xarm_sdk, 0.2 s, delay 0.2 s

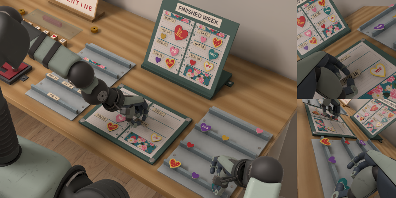R 355 -361 29, -19 33 -93, 85 52 1, 23, tips 14 15 91, 14 64 91, 6 36 62, -8 34 55. L 455 -101 21, -4 -37 -93, -99 13 -1, 3, tips 14 -26 91, 15 -48 92, 6 -37 58, -8 -35 51. Base. Camera -338 -545 1011, 63 34 -70, 47 -88 0
right.set_servo_cartesian([354.7, -361.0, 28.9, 179.3, -22.3, 121.6])
right.set_gripper_position(240)
right.move_thumb(13.7, 14.9, 90.6)
right.move_index(13.7, 64.1, 91.3)
right.move_middle(5.6, 36.4, 61.9)
right.move_ring(-8.3, 33.7, 55.2)
left.set_servo_cartesian([455.1, -100.5, 21.3, -179.3, -21.9, -97.8])
left.set_gripper_position(33)
left.move_thumb(14.3, -26.3, 90.6)
left.move_index(15.3, -47.6, 92.2)
left.move_middle(5.6, -36.5, 57.5)
left.move_ring(-8.3, -34.9, 51.1)
base.move(0.0, 0.0, 0.0)

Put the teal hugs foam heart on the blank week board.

right.set_servo_cartesian([352.4, -369.9, 29.0, 179.8, -22.1, 121.6])
right.set_gripper_position(244)
right.move_thumb(13.9, 14.3, 91.2)
right.move_middle(5.6, 36.4, 61.3)
right.move_ring(-8.3, 33.8, 54.7)
left.set_servo_cartesian([457.0, -105.4, 13.5, -179.4, -21.9, -97.8])
left.set_gripper_position(0)
left.move_thumb(14.5, -29.4, 89.5)
left.move_index(15.6, -45.8, 90.7)
left.move_middle(5.5, -36.5, 57.9)
left.move_ring(-8.3, -34.9, 51.0)
base.move(0.2, 0.2, 0.0)
